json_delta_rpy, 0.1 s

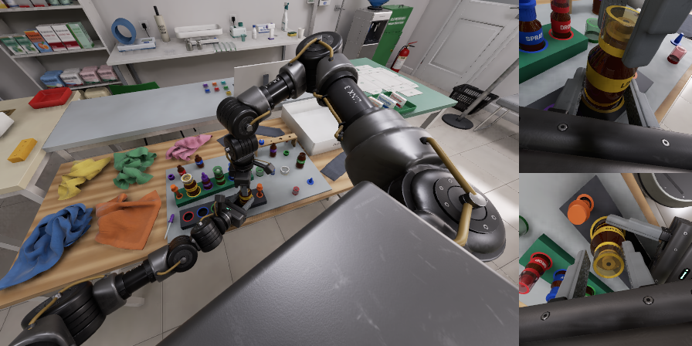R 431 -214 112, 0 0 -100, -77 64 0, 41. L 429 -206 52, 37 -88 -31, -92 -39 0, 46. Base. Head -36 51. Camera 112 -45 636, 51 -37 -78, -59 -81 0

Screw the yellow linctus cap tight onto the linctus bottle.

{"right": {"position": {"x": -0.3, "y": -0.1, "z": -0.5}, "rotation": {"roll": 0.0, "pitch": 0.0, "yaw": 10.8}}, "left": {"grip": 0.31}}
